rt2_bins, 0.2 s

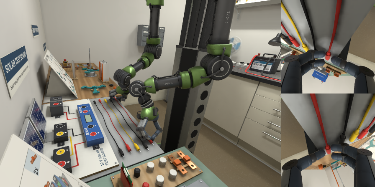R 307 -234 8, 27 -61 -74, 94 0 34, 12, tips 0 -15 129, 12 14 131, -12 14 131. L 307 226 8, 27 62 -74, -94 0 -34, 12, tips 0 15 129, 12 -14 131, -12 -14 131. Base. Camera 608 632 421, -46 -80 -37, -88 47 8

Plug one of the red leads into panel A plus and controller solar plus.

0 128 128 128 128 129 128 230 128 128 128 128 128 128 128 128 128 128 128 128 128 128 128 229 128 128 128 128 128 128 128 128 128 128 128 128
